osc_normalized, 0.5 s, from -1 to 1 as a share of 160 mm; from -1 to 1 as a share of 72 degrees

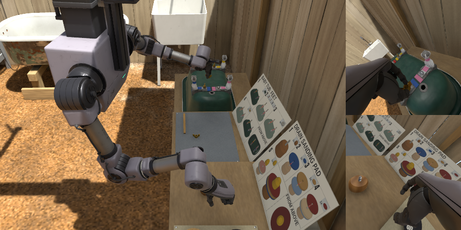R 499 -191 168, 0 0 -100, 84 54 0, 30, tips 15 15 124, 23 77 125, 5 43 74, -11 40 66, -27 38 59. L 344 718 168, 0 0 -100, -6 -100 0, 2, tips 15 -35 124, 21 -59 125, 5 -44 63, -12 -43 56, -28 -40 51. Base. Camera 505 -922 1111, -18 78 -60, 98 21 -3

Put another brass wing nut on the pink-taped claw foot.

[0.000, 0.000, 0.000, 0.000, 0.000, 0.000, 0.37, 0.000, 0.000, 0.000, 0.000, 0.000, 0.000, 0.000, 0.000, 0.000, 0.000, 0.000, 0.000, 0.000, 0.000, 0.000, 0.000, 0.000, 0.000, 0.000, 0.000, 0.000, 1.00, 0.000, 0.000, 0.000, 0.000, 0.000, 0.000, 0.000, 0.000, 0.000, 0.000, 0.000, 0.000, 0.000, 0.000, 0.000, 0.197, 0.305, -0.001]
